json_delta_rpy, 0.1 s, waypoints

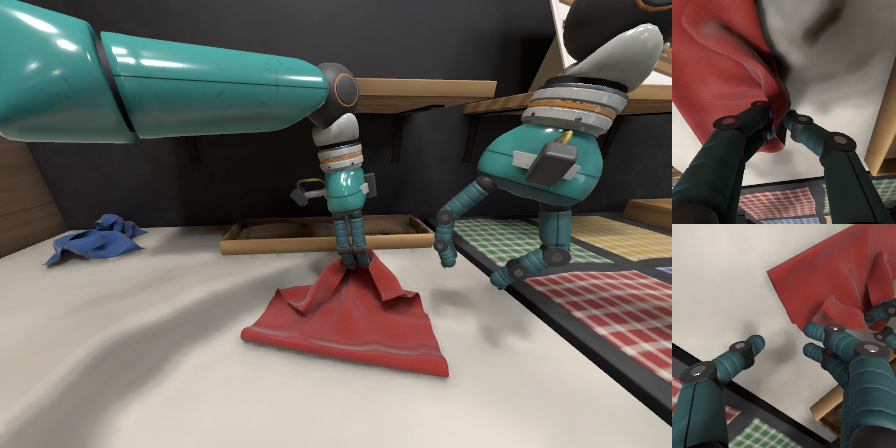R 409 -190 109, 7 24 -97, 60 77 23, 37, tips 0 -28 145, 12 27 146, -12 27 146. L 514 -72 61, -3 -18 -98, 96 -27 2, 0, tips 0 5 147, 12 -5 148, -12 -6 147. Base. Head -5 22. Camera 200 -8 250, 92 -8 -38, -9 -100 0

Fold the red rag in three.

{"right": {"position": {"x": 0.6, "y": 0.3, "z": -0.7}, "rotation": {"roll": -0.3, "pitch": 0.4, "yaw": 0.0}, "thumb": {"thumb_x": 0.0, "thumb_y": -1.0, "thumb_z": 0.0}, "index": {"index_x": 0.0, "index_y": 0.2, "index_z": 0.0}, "middle": {"middle_x": 0.0, "middle_y": 0.6, "middle_z": -0.1}}, "left": {"position": {"x": 0.5, "y": 0.3, "z": 0.4}, "rotation": {"roll": 0.0, "pitch": 0.0, "yaw": 0.6}, "thumb": {"thumb_x": 0.0, "thumb_y": -13.8, "thumb_z": -6.6}, "index": {"index_x": 0.0, "index_y": 12.2, "index_z": -5.5}, "middle": {"middle_x": 0.0, "middle_y": 9.8, "middle_z": -3.9}}, "base": {"forward": 0.0, "left": -0.1, "turn_left": 0.0}, "head": {"pan": 0.4, "tilt": 0.1}}
